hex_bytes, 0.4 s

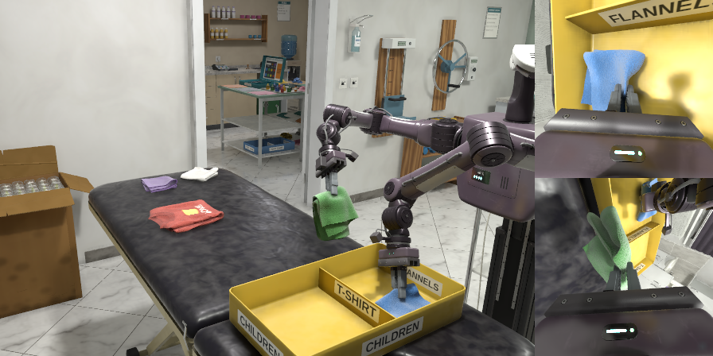R 207 497 1393, 1 71 -71, 42 -64 -64, 10. L 366 693 1139, -3 85 -53, -48 45 75, 9. Base. Camera 1576, 0 31 95, 100 -2 0

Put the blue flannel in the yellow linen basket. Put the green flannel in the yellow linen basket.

800800800800800800F0C7F587D8057917F87E1F27800800800
